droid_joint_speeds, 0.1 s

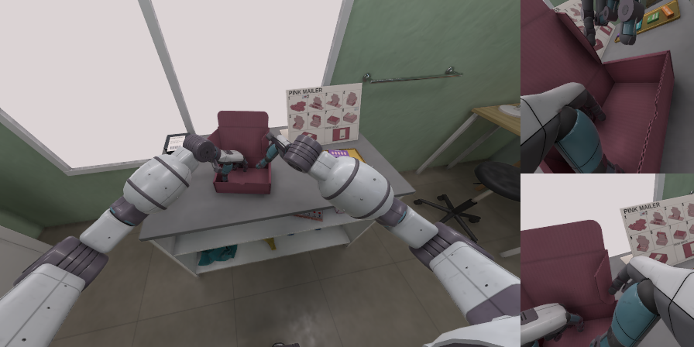R joints 55 40 -40 122 19 -74 97, 716 -101 147, 30 54 -78, 86 -50 -1, 59, tips 21 4 153, 22 111 155, 9 55 93. L joints 67 30 -50 95 55 -64 -8, 743 28 21, 0 -1 -100, -60 80 -1, 62, tips 21 0 152, 22 -112 154, 9 -54 93. Torso joints 460. Base. Head -8 49. Camera 200 -11 636, 66 -9 -75, -14 -99 0

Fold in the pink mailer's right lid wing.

[-0.23, 0.18, 0.09, 0.28, -0.03, -0.01, 0.08, 0.51, 0.000, 0.000, 0.000, 0.000, 0.000, 0.000, 0.000, 0.000, 0.000, 0.00, 0.00, 0.00, 0.00, 0.00, 0.00, 0.00, 0.61, 0.001, -0.017, 0.000, 0.000, 0.000, 0.000, 0.000, 0.000, 0.000, 0.000, 0.000, 0.000, 0.00, 0.00, 0.00]
